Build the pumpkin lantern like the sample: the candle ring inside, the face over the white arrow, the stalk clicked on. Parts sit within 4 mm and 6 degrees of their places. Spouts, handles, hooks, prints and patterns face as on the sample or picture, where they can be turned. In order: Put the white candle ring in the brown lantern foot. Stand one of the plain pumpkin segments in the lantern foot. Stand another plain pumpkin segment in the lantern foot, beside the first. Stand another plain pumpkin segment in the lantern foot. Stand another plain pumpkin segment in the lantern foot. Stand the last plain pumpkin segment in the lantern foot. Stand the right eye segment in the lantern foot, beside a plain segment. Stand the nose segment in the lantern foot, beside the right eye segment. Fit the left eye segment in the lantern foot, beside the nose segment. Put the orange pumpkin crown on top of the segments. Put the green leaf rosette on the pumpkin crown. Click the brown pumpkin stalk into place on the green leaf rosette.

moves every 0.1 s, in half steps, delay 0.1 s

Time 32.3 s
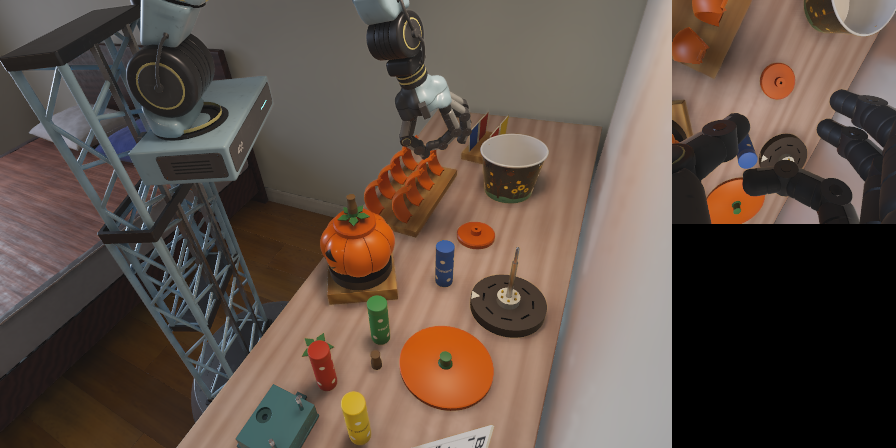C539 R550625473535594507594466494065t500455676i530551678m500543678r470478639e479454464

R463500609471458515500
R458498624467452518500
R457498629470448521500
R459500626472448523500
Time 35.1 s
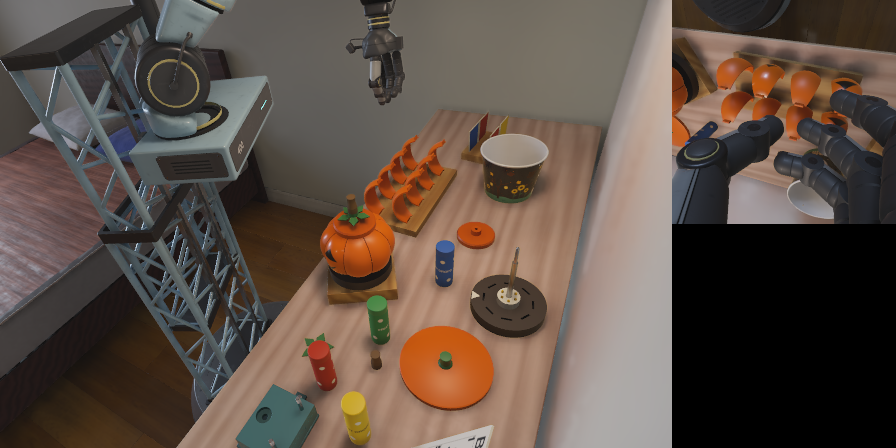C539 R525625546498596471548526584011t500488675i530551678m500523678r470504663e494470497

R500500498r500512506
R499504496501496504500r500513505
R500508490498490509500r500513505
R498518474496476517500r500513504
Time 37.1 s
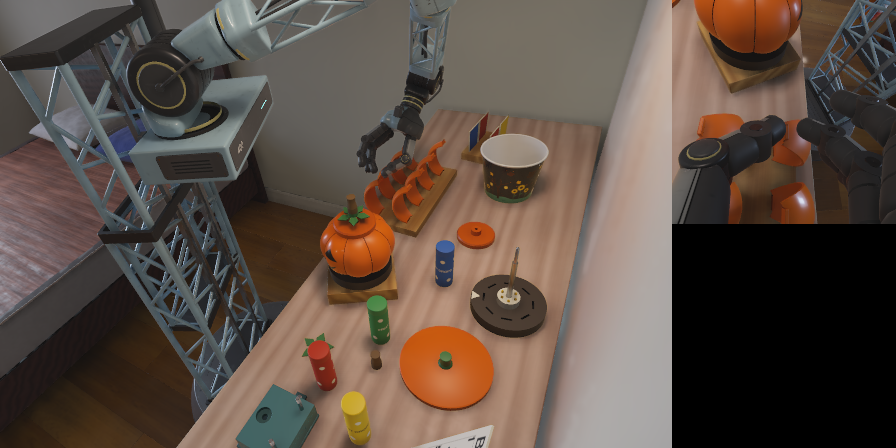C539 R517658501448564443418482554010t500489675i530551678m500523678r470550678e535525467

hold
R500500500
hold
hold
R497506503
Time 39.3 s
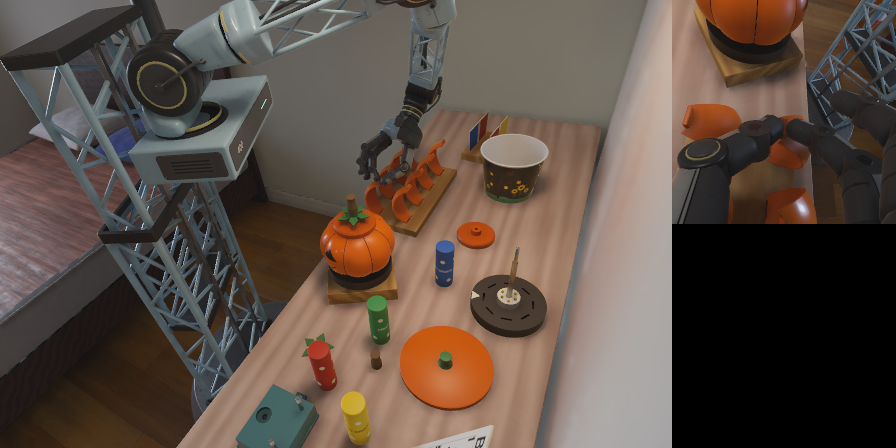C539 R516664502448563442417480552001t500487676i530551678m500511675r470550678e537531470

Rt500506497m500487494
Rt500508496
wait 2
R500492498500500498500
R500480498
R500460500
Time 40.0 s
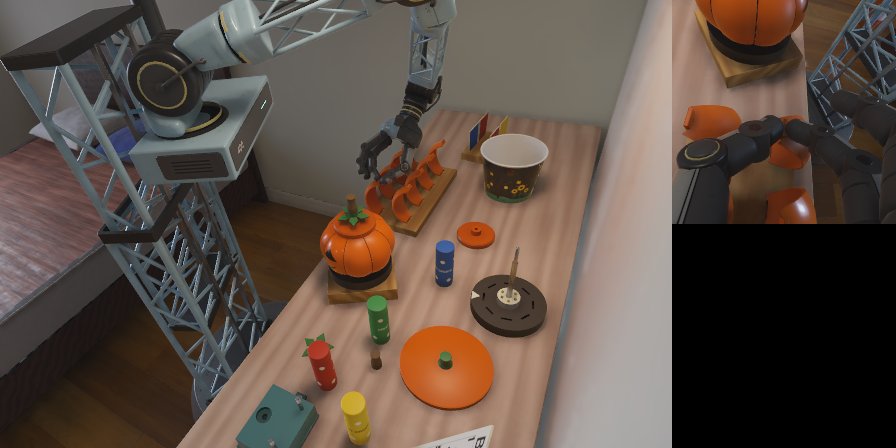C539 R516663502448563442417480553000t500488675i530551678m500511675r470550678e536530470

R500442500
R500428500e483450481
R498424498
R500428498
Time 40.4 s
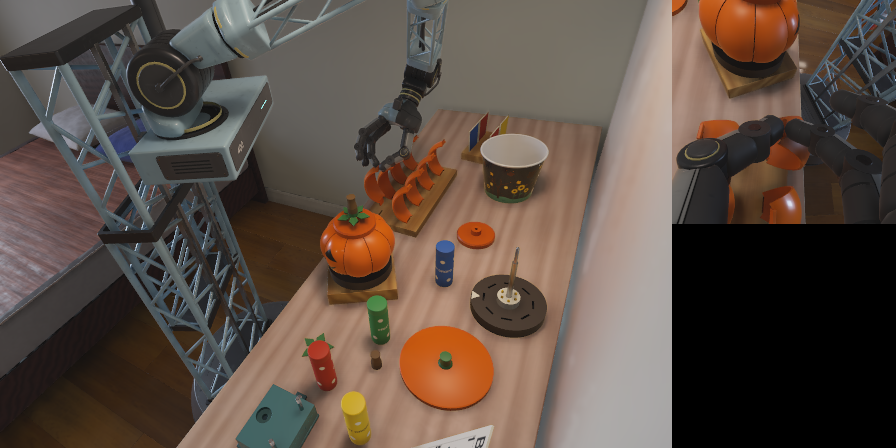C539 R516650502449563442417481552000t500488675i530551678m500511675r470550678e534521467

R500434500
R500452500
R502468500
R500486500
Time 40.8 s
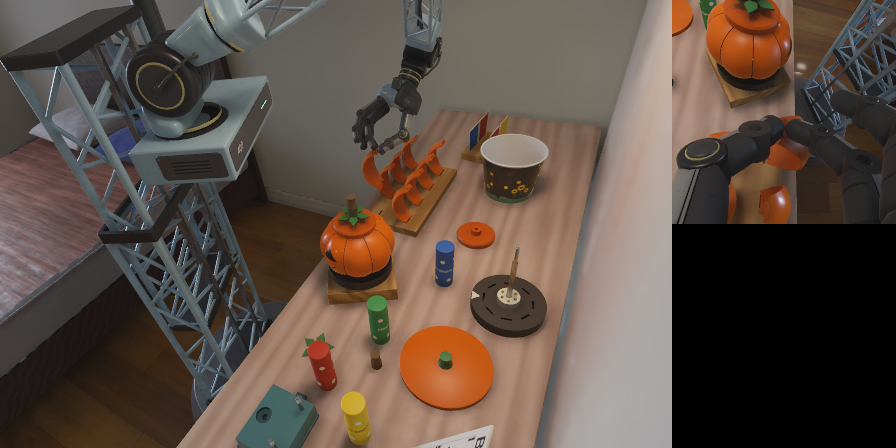C539 R516638502449564442417481552000t500488675i530551678m500511675r470550678e529511465

hold
hold
hold
R505490493500506498500
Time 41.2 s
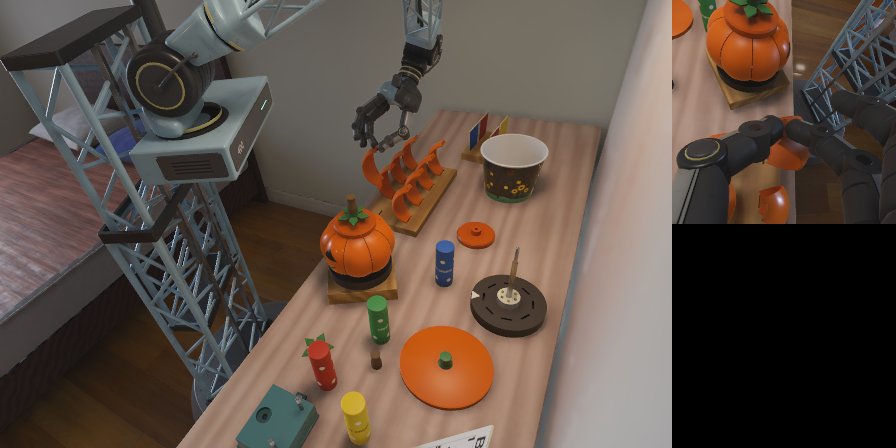C539 R516637502448563442417480553000t500488675i530551678m500511675r470550678e529510464

R511478483499512496500
R522450460502528491500
R532426442505546487500
R539420428509556484500
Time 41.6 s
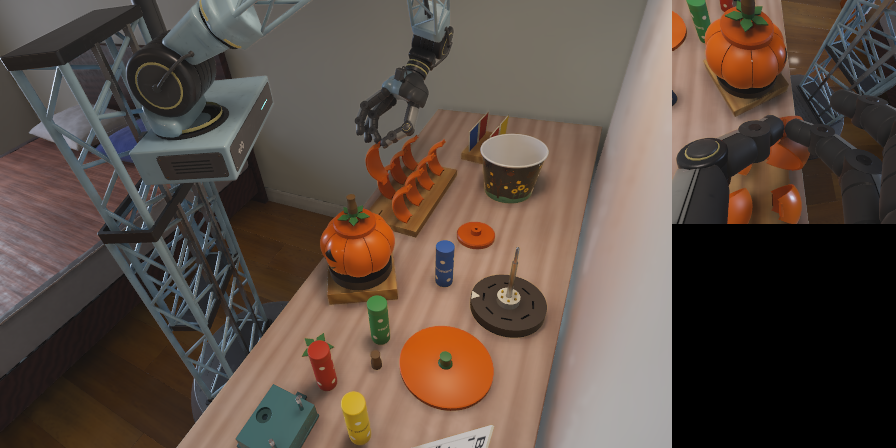C539 R520630497444566451425484564000t500488675i530551678m500511675r470550678e526504459

R539430426511560483500
R541452429511562483500
R541474427513564485500e434452406
R539490426515566486500e436468406
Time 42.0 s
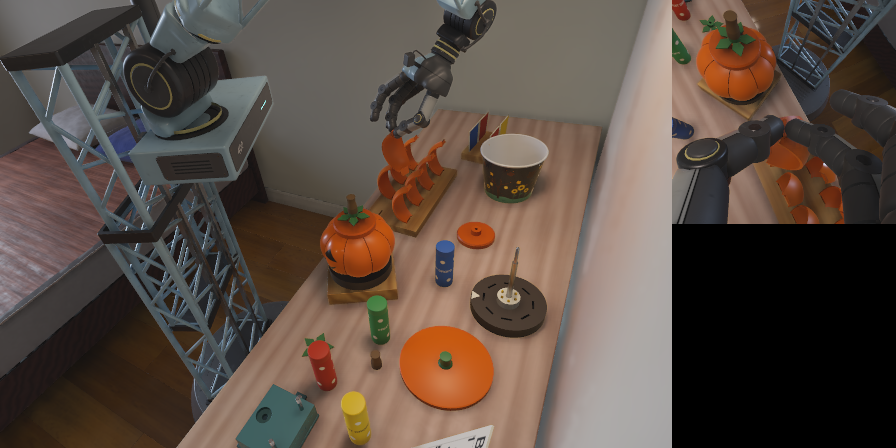C539 R528617482438577483458486590000t500488675i530551678m500511675r470550678e511488436

R539496426515566486500e437480402
R537500426516566488500
R537500426518566490500
R535500429521566491500
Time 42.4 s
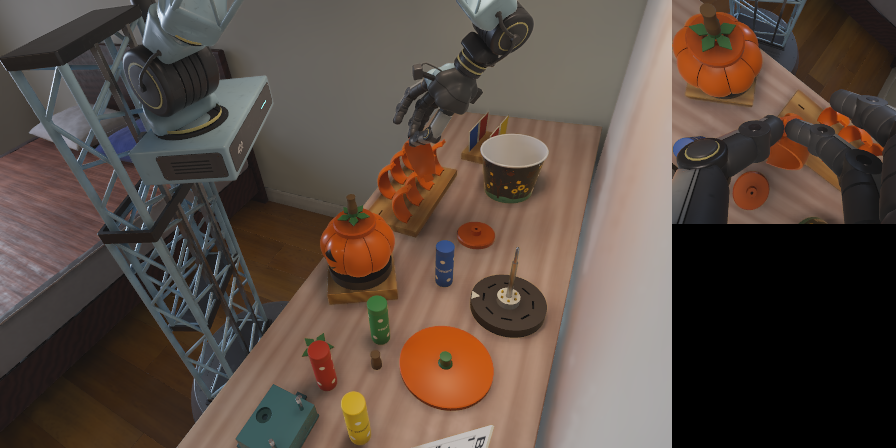C539 R536617468446582521503477597000t500488675i530551678m500511675r470550678e498483416

R535500429521566493500
R535502427523568495500
R536502424526570496500
R537502420528572498500
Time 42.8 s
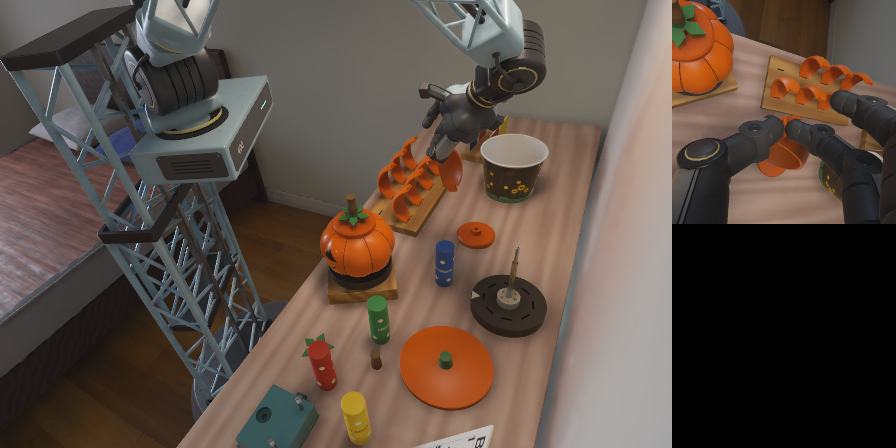C539 R544617453469578555546462580000t500488675i530551678m500511675r470550678e484484396

R537504420529572500500
R538504422529570502500
R540504423530568504500
R540502423528566504500
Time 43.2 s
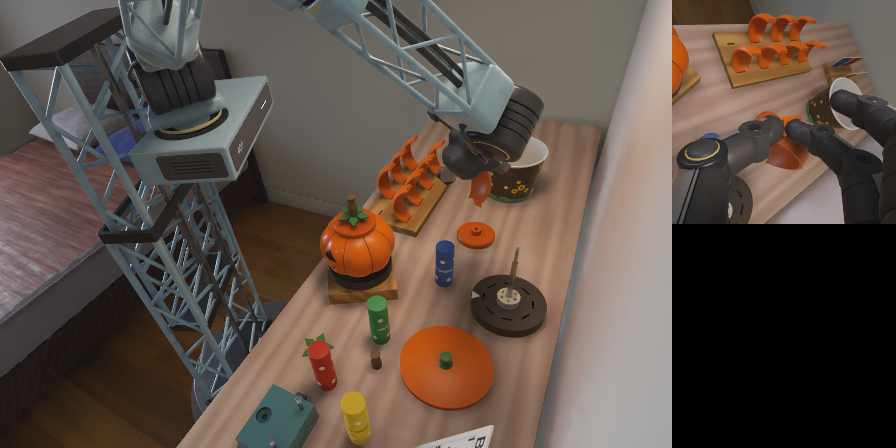C539 R552617439499566575576451544000t500488675i530551678m500511675r470550678e468492377

R539504426526564506500
R537502428524562507500
R539502428523560509500
R541502429521560510500
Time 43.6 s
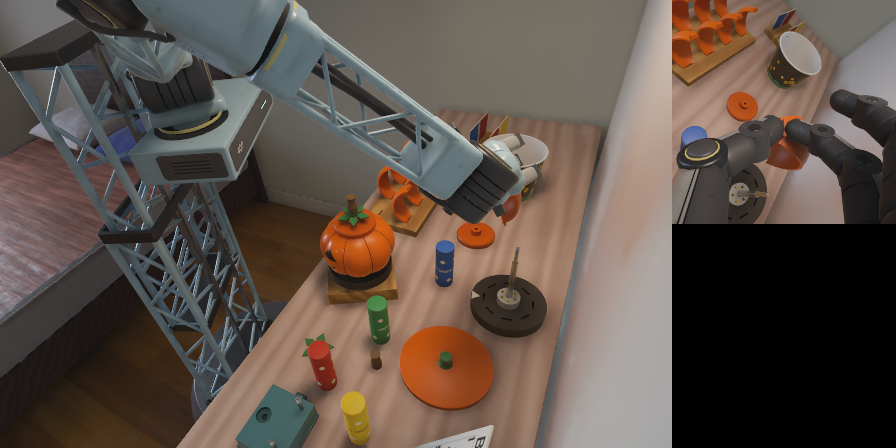C539 R563617420537552577588453490000t500488675i530551678m500511675r470550678e453501364

R540508432517558513500
R539518436514558515500
R539536444510560516500
R535560453508560517500
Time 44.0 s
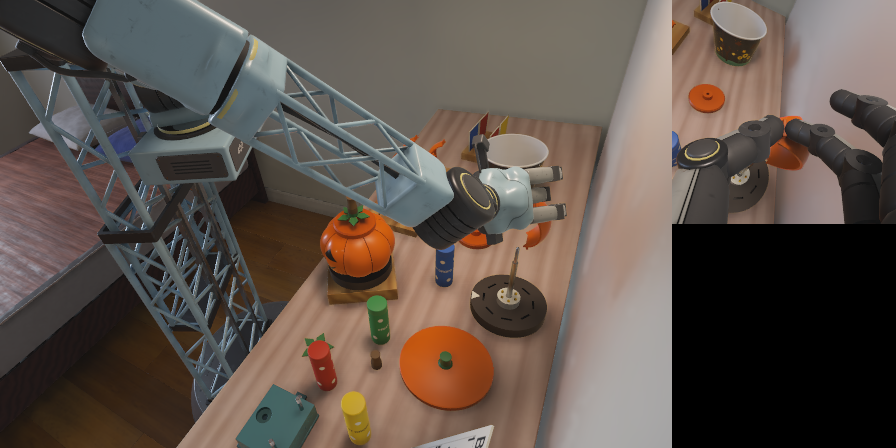C539 R572619404562549561579465449000t500488675i530551678m500511675r470550678e444506358

R528570461506556517500
R522562472501546514500
R518554481499540513500
R515554486499536513500
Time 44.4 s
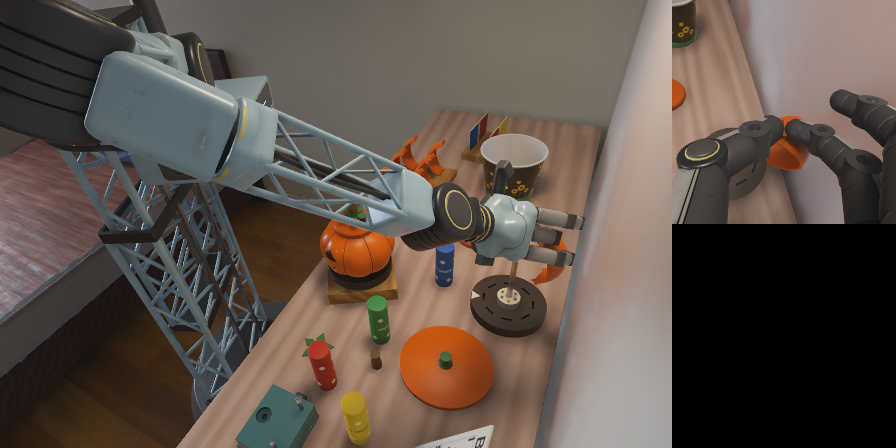C539 R578633396574556537558476422000t500488675i530551678m500511675r470550678e438520350

R510562492500530510500e469632464
R508570500499526506500e482628473
R503574512499518504500
R499572521
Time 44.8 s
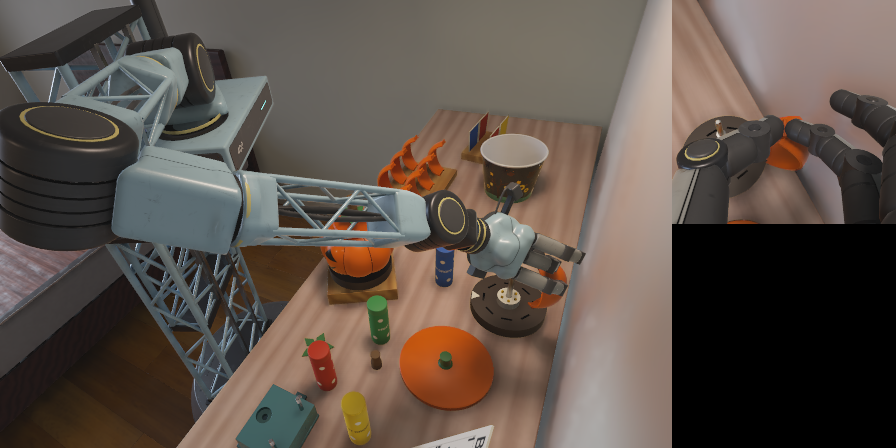C539 R579645393576561523543479412000t500488675i530551678m500511675r470550678e432544343

R496554519
R497530513
R497512507
R499506504
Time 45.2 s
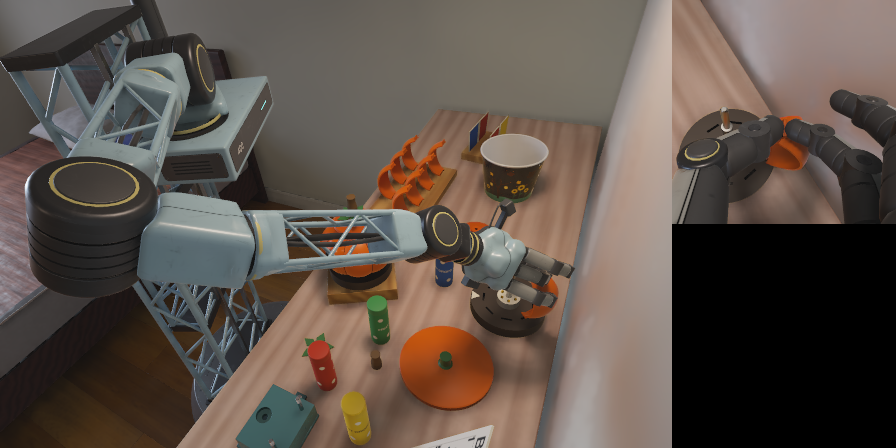C539 R579657396576562520540479411000t500488675i530551678m500511675r470550678e432559342

hold
hold
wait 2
R500504508
R500508516
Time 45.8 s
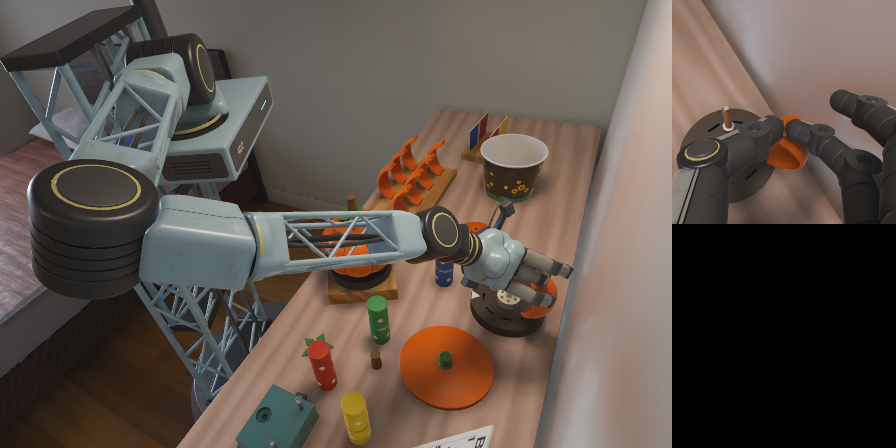C539 R579657397576562520540479411000t500488675i530551678m500511675r470550678e432560342

R499510515
R499508506
R498508500
R500506500
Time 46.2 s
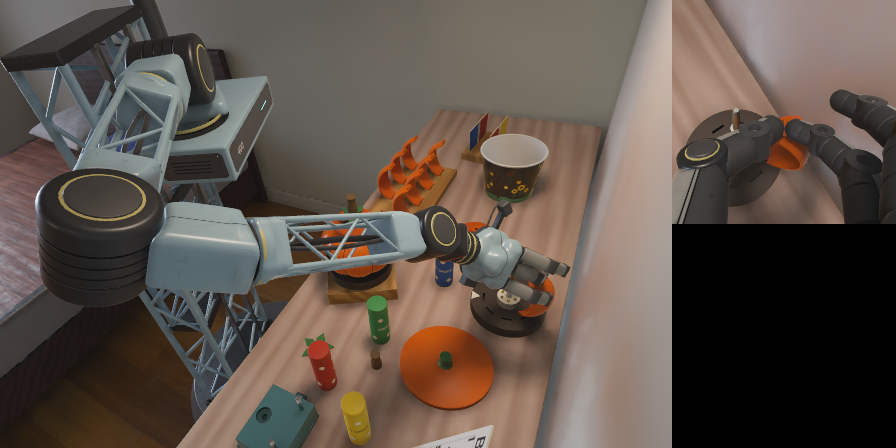C539 R578659399576562520540479411000t500488675i530551678m500511675r470550678e432563342

R500506500
R500506500
R500506500
R500502500
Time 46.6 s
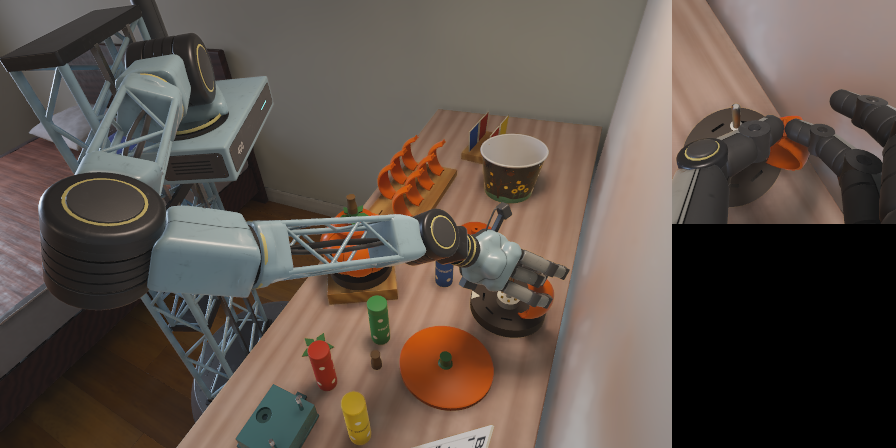C539 R578661399576562520540479411000t500488675i530551678m500511675r470550678e432565342

hold
hold
R500504502498500498500
R499510504
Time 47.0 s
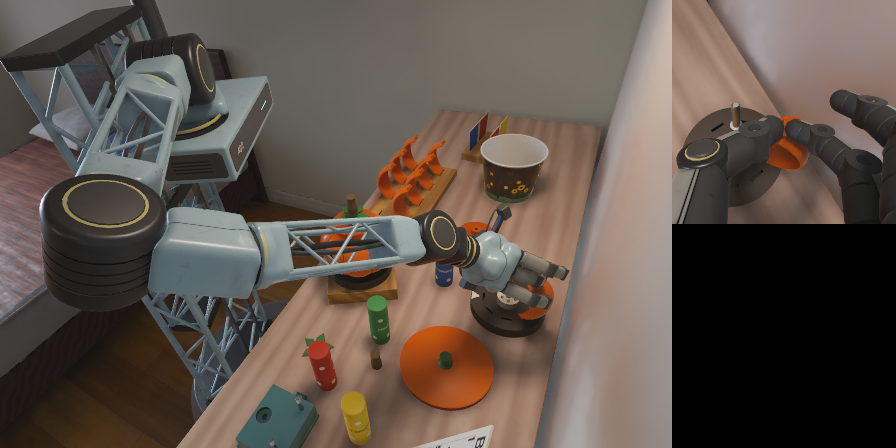C539 R578661399576562520540479411000t500488675i530551678m500511675r470550678e432565342

R499512504496500499500
R499510504
R499508504
R498506502498500500500
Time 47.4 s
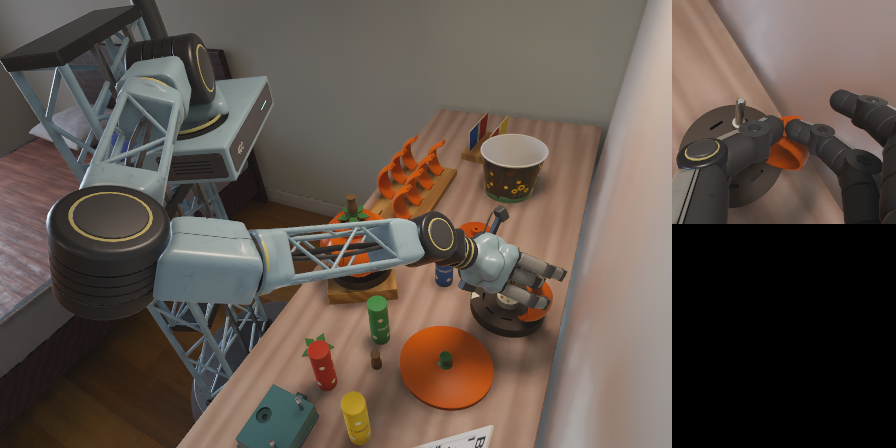C539 R578663400577562519540477411000t500488675i530551678m500511675r470550678e431569342

hold
hold
hold
R500500500t500502500m500506499
Rt500504500
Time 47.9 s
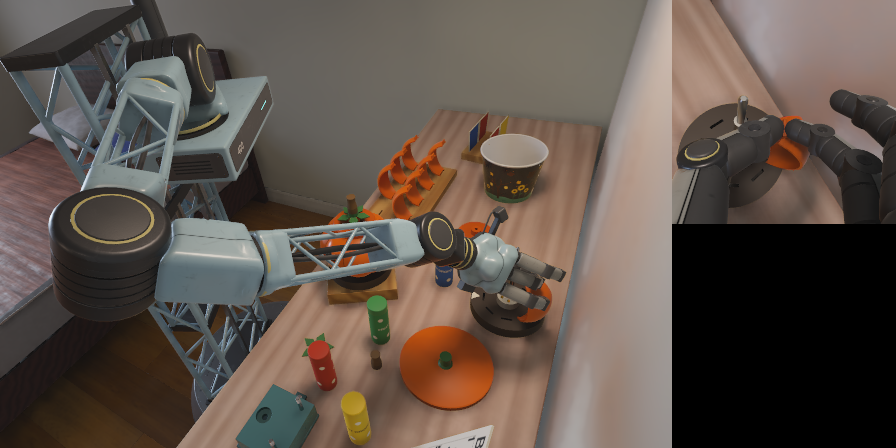C539 R578664400576562518540476412000t500488675i530551678m500511675r470550678e431569342

Rt500505500m500506499
Rm500506499
Rm500506499
R500500500t500500499m500506500
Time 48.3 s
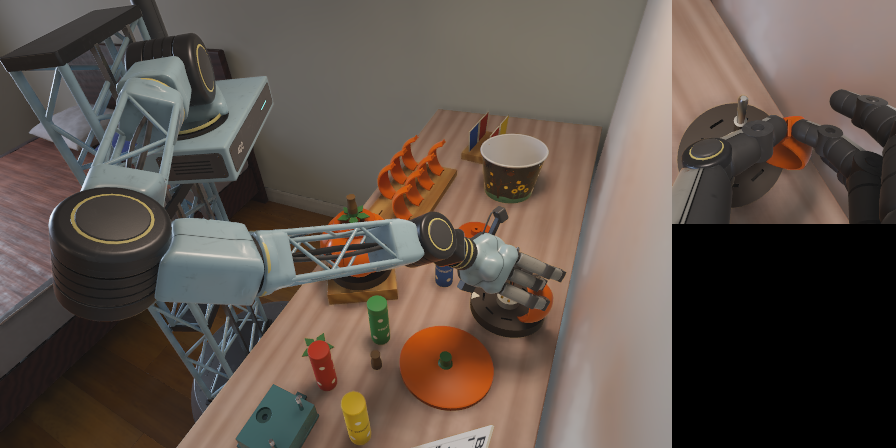C539 R578664400576562518540476412003t500491675i530551678m500518674r470550678e431569342

Rt500497499m500503501
Rt500495499
Rt500494499
Rt500497500
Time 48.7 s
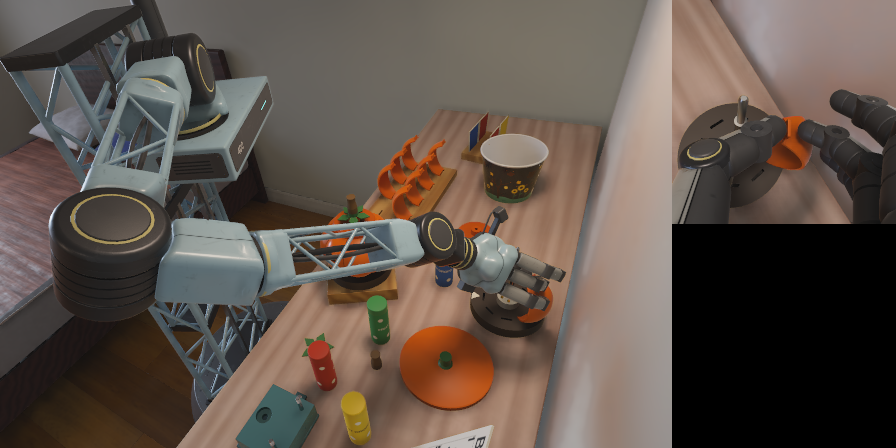C539 R578664400576562518540476412011t500489675i530551678m500523674r470550678e431570342

Rt500501501m500499502
hold
Rt500503500
R500492500t500502500m500499502
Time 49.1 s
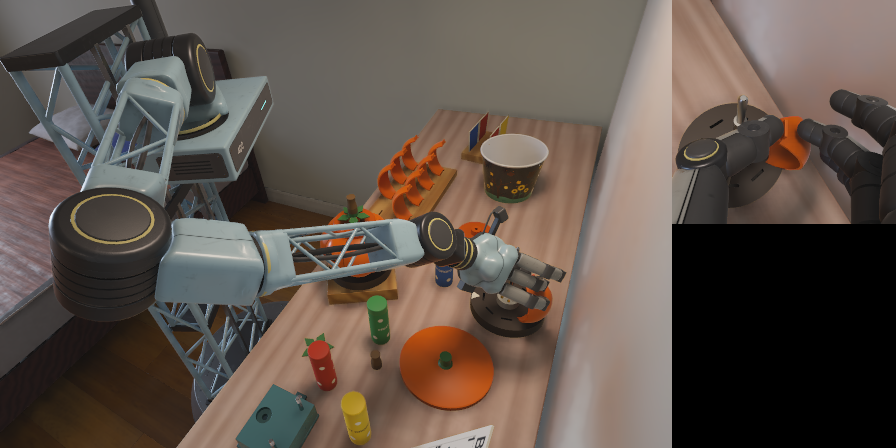C539 R578664400576562518540476412012t500488675i530551678m500523676r470550678e431570342

R500480502e496490499
R498456502m500500501
R497436505496496501500
R491430516487486499500
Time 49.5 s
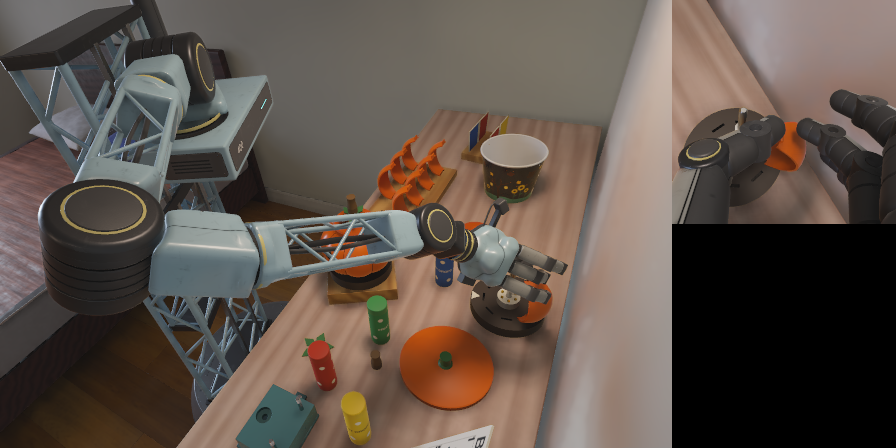C539 R578658400576562518540476412010t500489675i530551678m500522678r470550678e431566342

R487438532477476499500
R478462546467462499500
R472482560459450499500
R469496564454446498500
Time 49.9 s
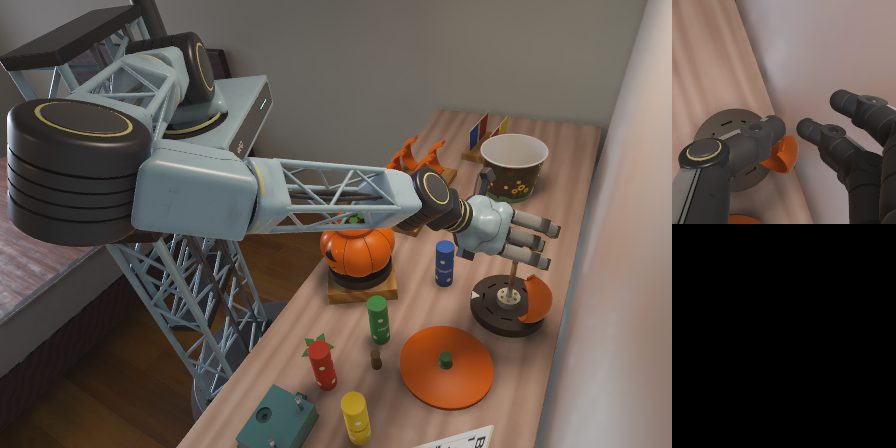C539 R574647407573565522557460429010t500489675i530551678m500523678r470550678e436544344

R467498565454444496500e555408537
R466500565458442495500e552420538
R467500565459440493500
R469500564461440492500
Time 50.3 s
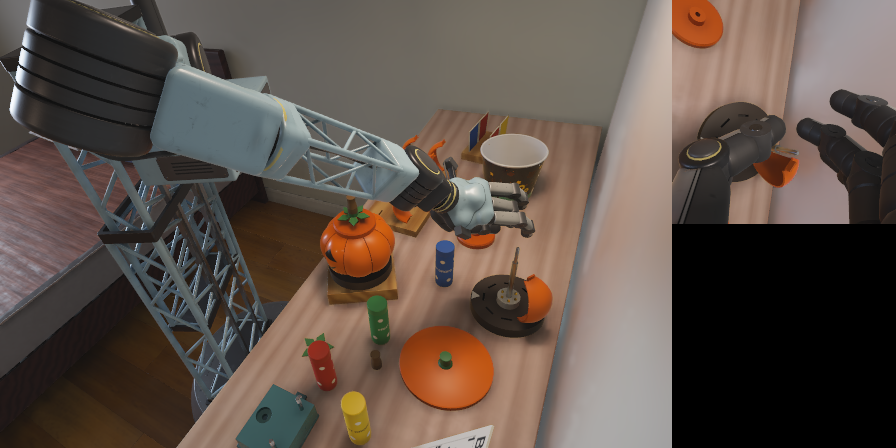C539 R567646421565570529576440474010t500489675i530551678m500523678r470550678e447525351

R467500563461440492500
R467500565463438490500
R467498565464438488500
R467500563468438487500
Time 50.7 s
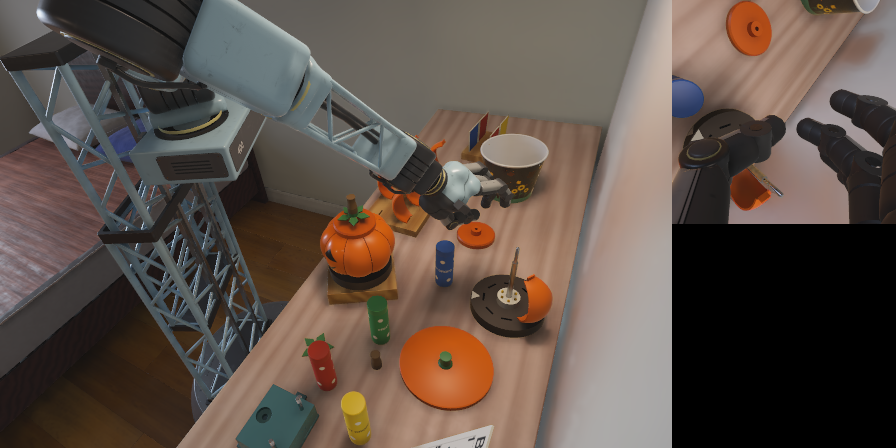C539 R561646433557574535573434520010t500489675i530551678m500523678r470550678e457511360

R469500564470436486500
R467500565470436484500
R467500565471436482500
R467500563475436481500
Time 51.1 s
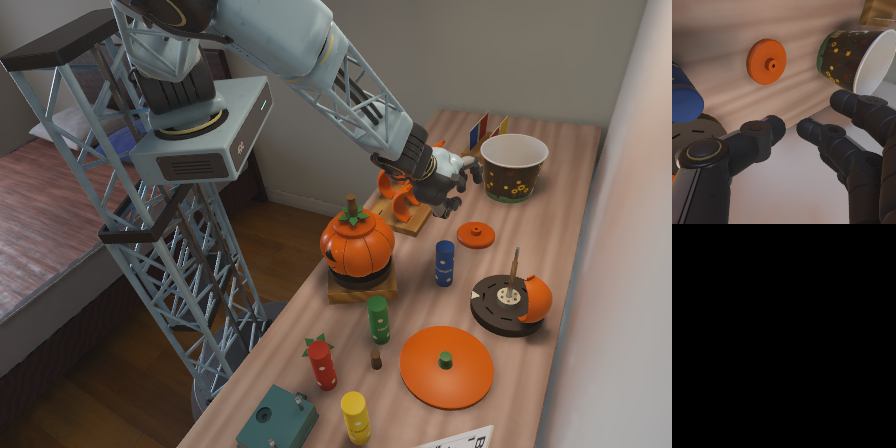C539 R553646449547577543539439568010t500489675i530551678m500523678r470550678e466503368

R467500565477436481500
R469498564479436478500
R469498564481436478500
R467500563482436475500
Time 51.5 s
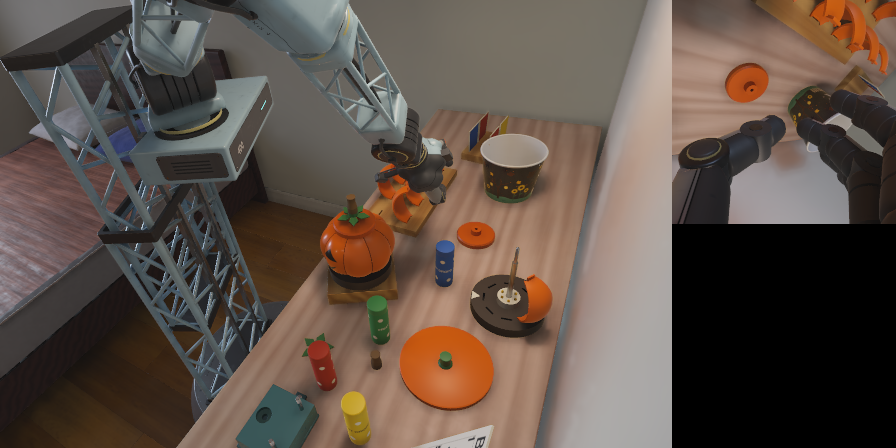C539 R546646462537579550492449586010t500489675i530551678m500523678r470550678e473500374

R467504563484436475500
R467514565486436473500
R469528564488436472500
R470546558492440473500
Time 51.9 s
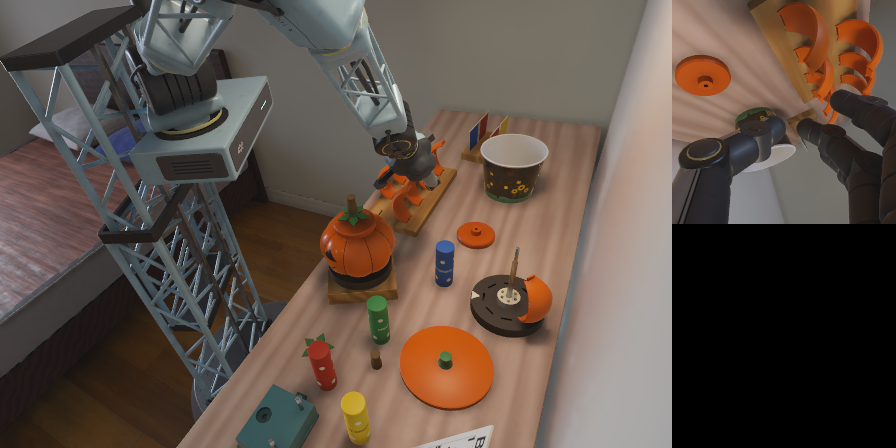C539 R538648476527578556444466575010t500489675i530551678m500523678r470550678e480501378

R475556551495448477500
R483544535496466484500
R492524518498484490500
R495510507499494496500
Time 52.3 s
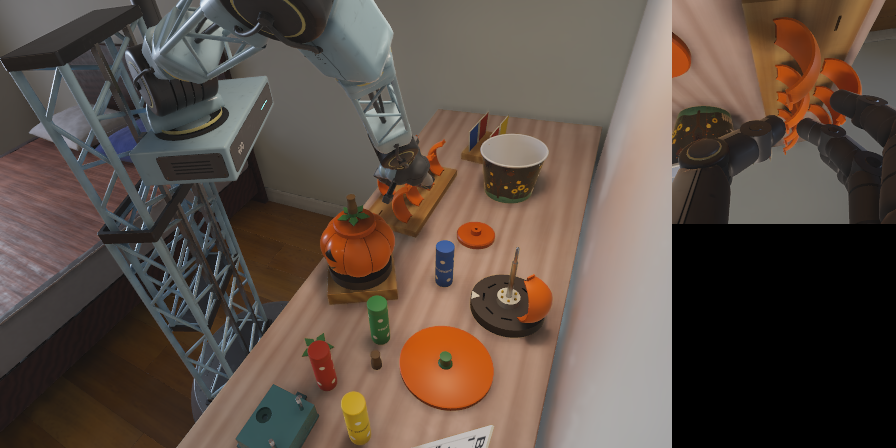C539 R534658485520577560418479554010t500489675i530551678m500523678r470550678e490512379

hold
hold
hold
R497510505498500502500
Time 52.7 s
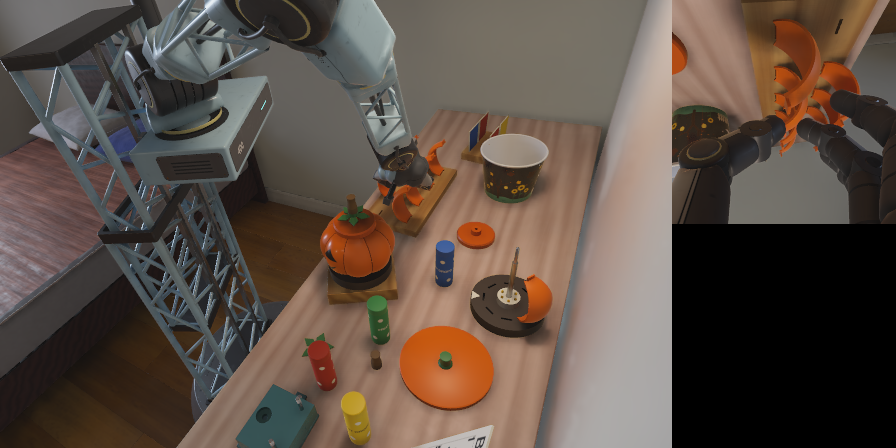C539 R533659486520577561417480553010t500489675i530551678m500523678r470550678e491514379

R497522507
R499524506
R500518502
R500512498
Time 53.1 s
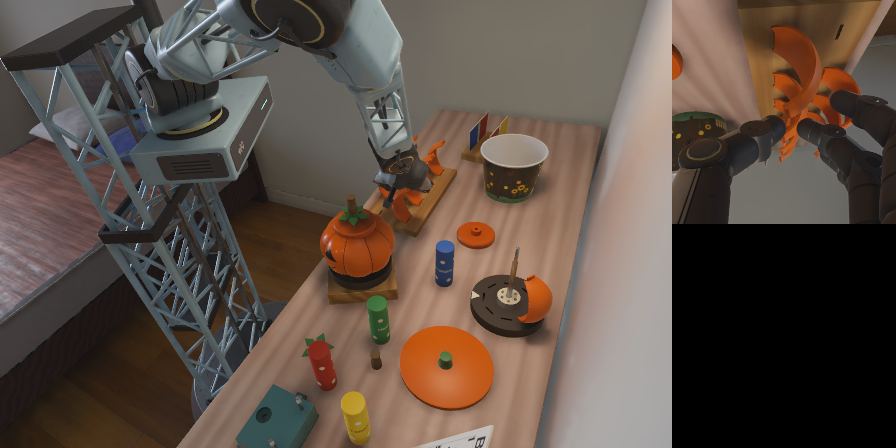C539 R533663487519578560418479553010t500489675i530551678m500523678r470550678e494515381

R500508498
hold
R500500500
hold
hold
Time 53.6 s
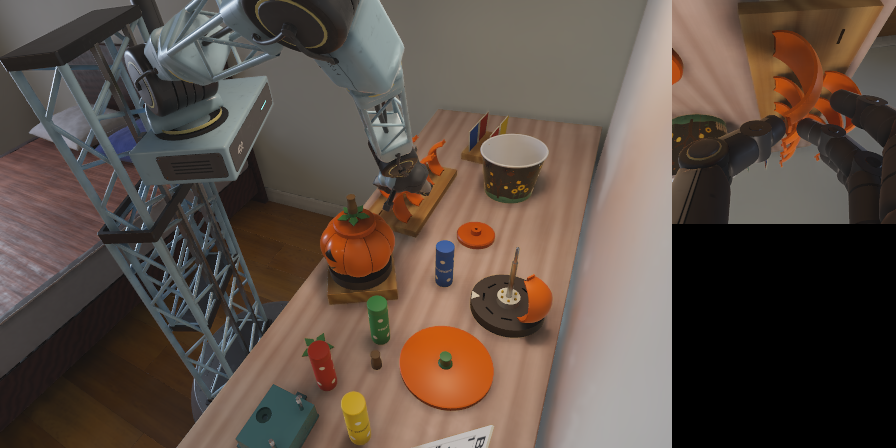C539 R533664487519578560418479553010t500489675i530551678m500523678r470550678e495517381

Rm500488497
hold
Rm500489497
Rm500489497
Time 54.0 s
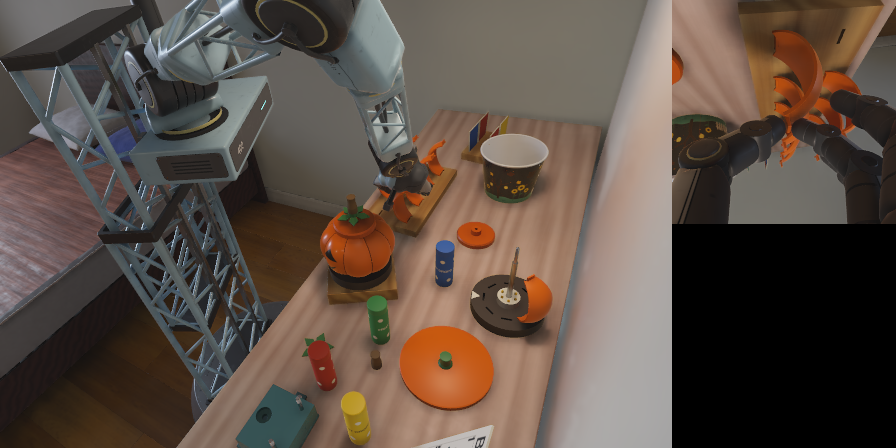C539 R533664487519578560418479553002t500489675i530551678m500515676r470550678e495517381

Rm500489496
Rt500502499
Rt500504498m500491496
Rt500506497
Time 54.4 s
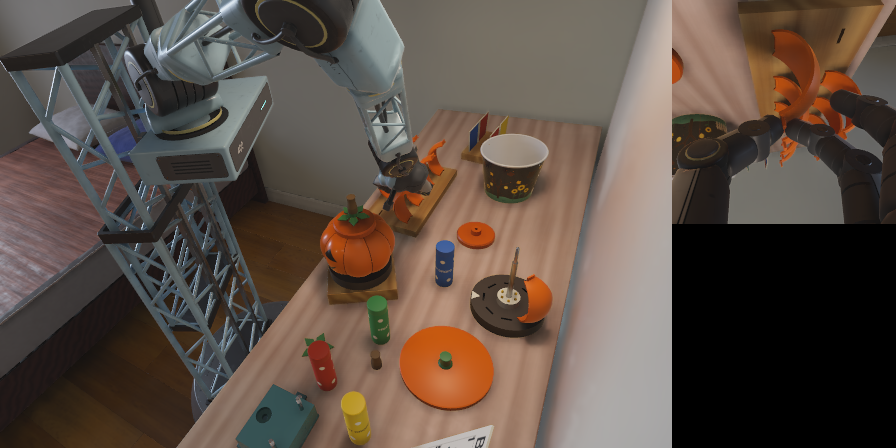C539 R533664487519578560418479553000t500488675i530551678m500511675r470550678e495517381

Rt500507497
Rt500508497
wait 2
R500494500
R500484500
R500472500
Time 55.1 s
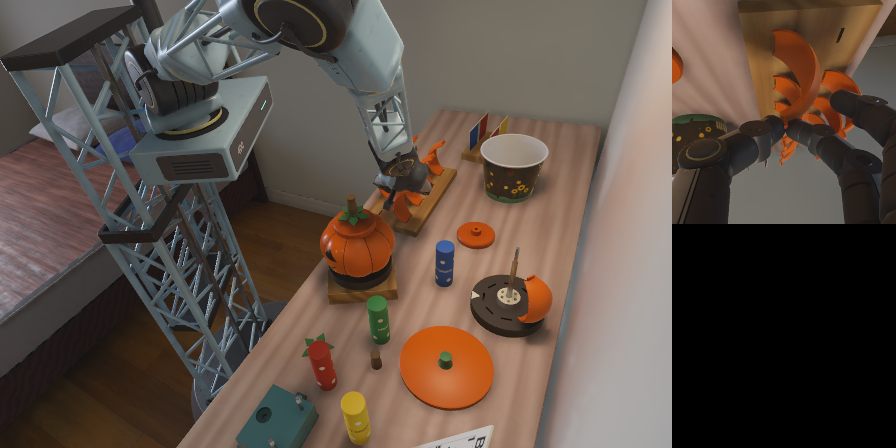C539 R533663487519578560418479553000t500489675i530551678m500512676r470550678e495517381

R498468500
R498470500
R500478500
R500488500
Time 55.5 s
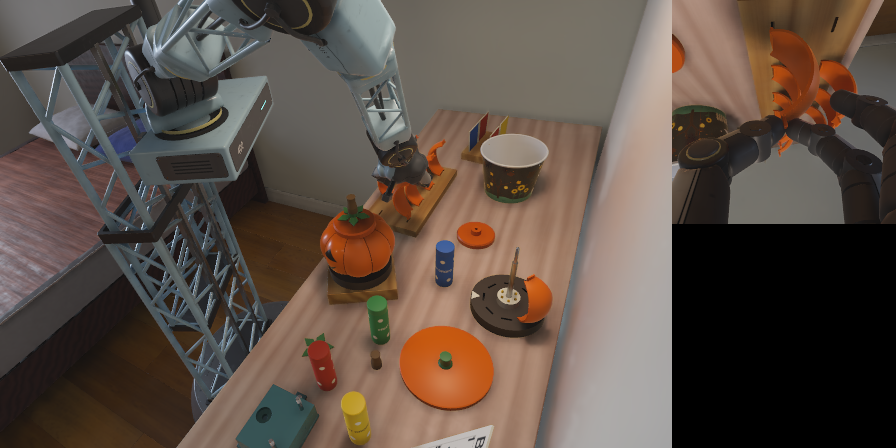C539 R533657487519578560418479553000t500489675i530551678m500512676r470550678e492511381

hold
hold
hold
R503492495502504500500
R508480488506512499500
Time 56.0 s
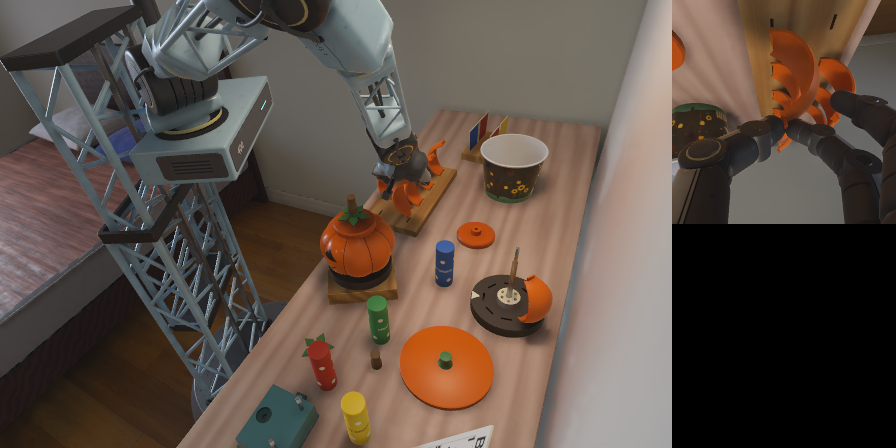C539 R533656487519578560418479553000t500489675i530551678m500512676r470550678e491510381

R516458472512528497500e443496456
R527444455519544494500
R534450441523554495500
R539468436528558496500
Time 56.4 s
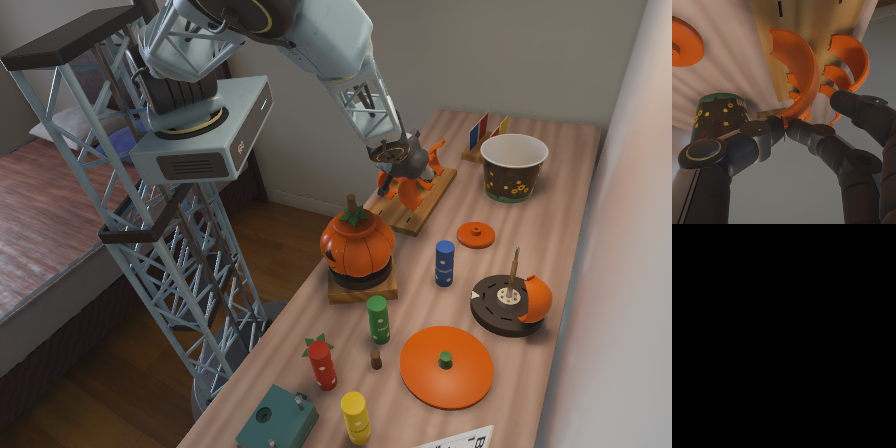C539 R537648481532572561429476566000t500489675i530551678m500512676r470550678e480509373

R543486435528558498500
R543496435527558500500
R541500437524558505500
R542502439522556507500e476536477
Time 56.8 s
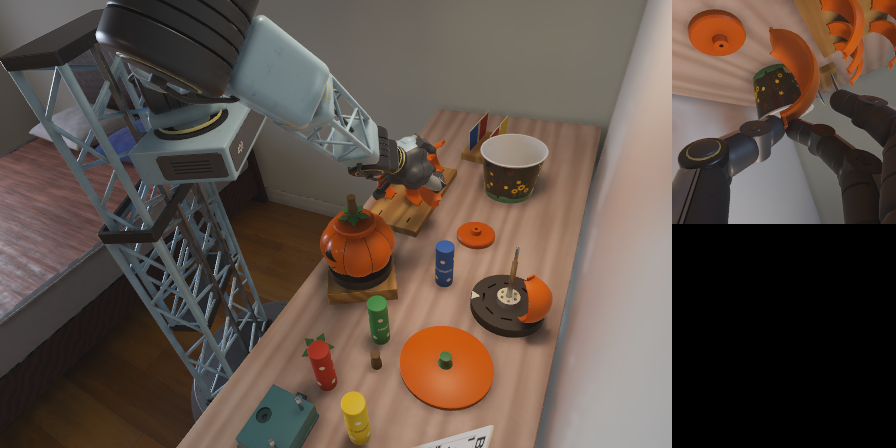C539 R546644467558561554461462584000t500489675i530551678m500512676r470550678e465519360

R544502439521556510500e492518490
R544500439518556514500e510498506
R546498440514556517500
R546500442511558520500
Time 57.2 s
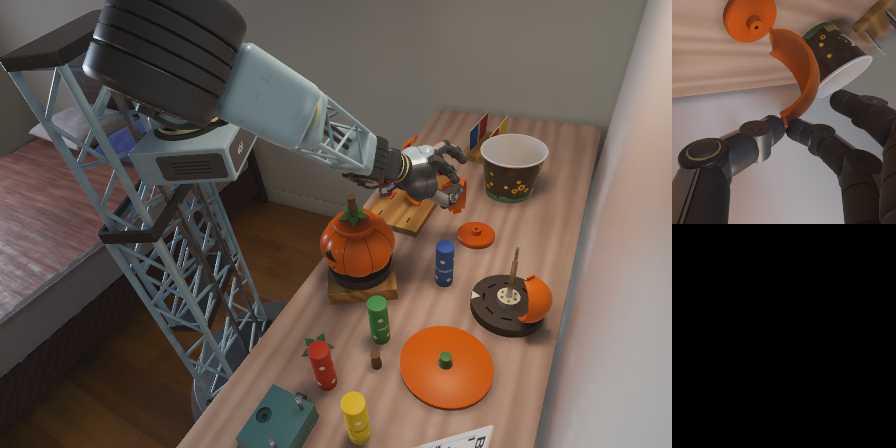C539 R554644455571559539495449586000t500489675i530551678m500512676r470550678e463522357

R546500442509560523500
R546498442505562523500e567430571
R545498447501560524500e570430581
R542498450499558523500
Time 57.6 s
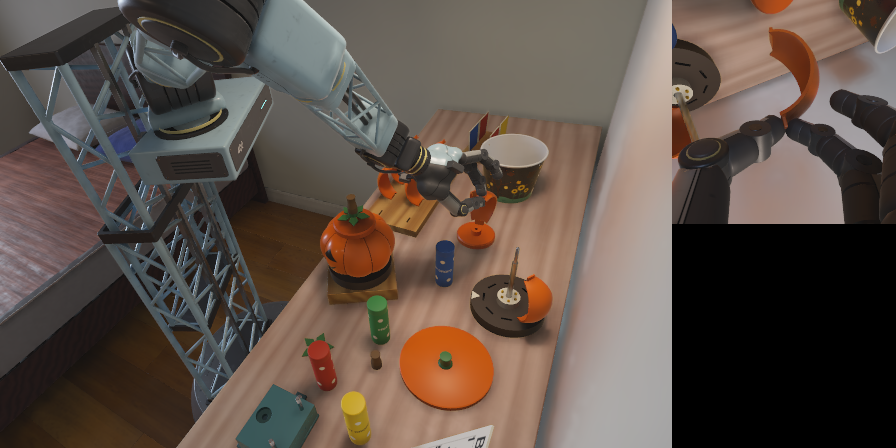C539 R565644440571569510543446572000t500489675i530551678m500512676r470550678e473511368

R541498454497556523500
R540498458497556521500e569446595
R540496460494554520500e565464588
R540498458492556518500e565482580
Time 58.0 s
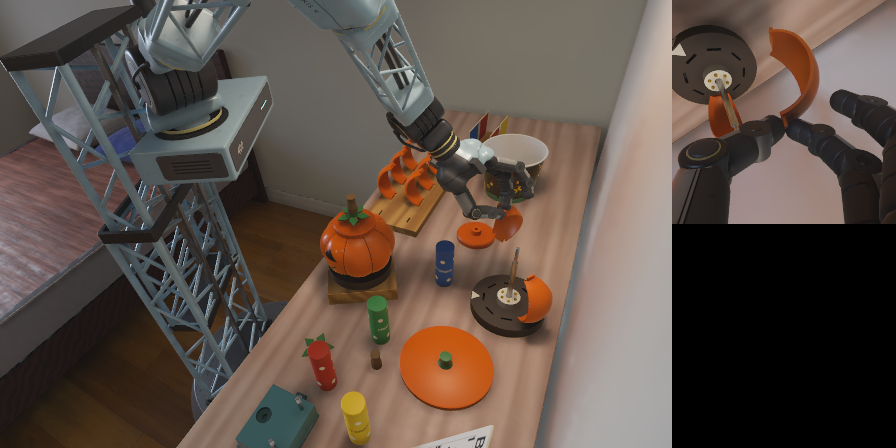C539 R572644430560579486573454551000t500489675i530551678m500512676r470550678e487498385

R541498456490556519500e558514548
R541506456488560519500e562544531
R540522450484568520500e579566542
R538540450482570518500e592582553
